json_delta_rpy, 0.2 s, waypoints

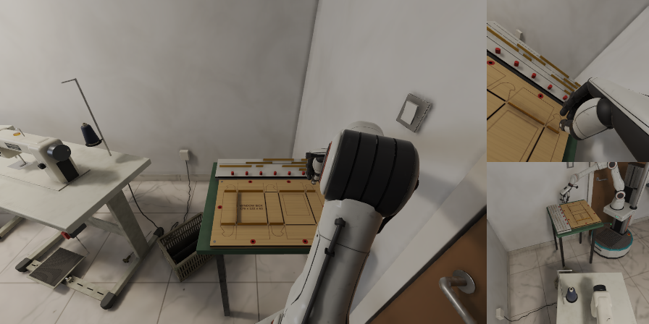R 536 -433 882, 0 0 -100, 92 -38 0, 6, tips 21 53 176, 33 80 178, 9 80 178, -14 57 91, -31 57 81. Base. Head -23 36. Camera 21 121 1473, 75 -32 -59, -39 -92 0

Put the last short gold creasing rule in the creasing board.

{"arm": {"position": {"x": 38.7, "y": -23.3, "z": 0.0}, "rotation": {"roll": -0.8, "pitch": 0.3, "yaw": 0.1}, "thumb": {"thumb_x": 0.1, "thumb_y": 0.3, "thumb_z": 0.1}, "index": {"index_x": 0.0, "index_y": -0.3, "index_z": -0.4}, "middle": {"middle_x": 0.0, "middle_y": -1.0, "middle_z": -0.3}, "ring": {"ring_x": 0.0, "ring_y": 0.0, "ring_z": 3.0}, "little": {"little_x": 0.6, "little_y": 0.0, "little_z": 1.2}}, "base": {"forward": -0.1, "left": 0.0, "turn_left": 0.0}}
